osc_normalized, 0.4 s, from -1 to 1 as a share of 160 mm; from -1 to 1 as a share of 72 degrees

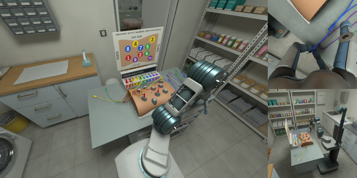R 276 -504 939, 10 0 -100, 1 -100 0, 7, tips 0 -13 157, 111 0 148, 0 13 157, -111 0 148. Base. Camera 13 131 1570, 65 -27 -71, -38 -93 0

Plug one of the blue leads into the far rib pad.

[-0.133, -0.028, -0.213, -0.001, -0.004, -0.004, 1.00, 0.000, 0.000, 0.000, 0.000, 0.000, 0.000, 0.000, 0.000, 0.000, 0.000, 0.000, 0.000, 0.000, 0.000, 0.000]
